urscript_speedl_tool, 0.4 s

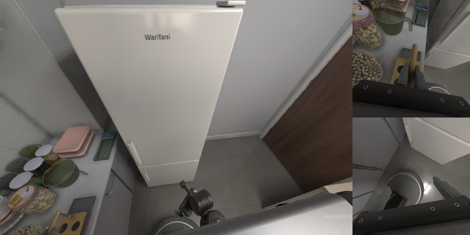R 40 774 141, -30 94 17, 63 5 78, 110. L -513 668 16, -10 70 70, 99 1 13, 15. Base. Camera 976, 0 70 72, 100 0 0

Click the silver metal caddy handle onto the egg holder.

speedl(in_tool([0.000, 0.000, 0.000, 0.00, 0.00, 0.00]), a=5) # right
rq_move(0) # right
speedl(in_tool([-0.018, 0.000, 0.018, 0.00, 0.00, 0.00]), a=5) # left
rq_move(255) # left
set_base([0.000, 0.000, 0.000])
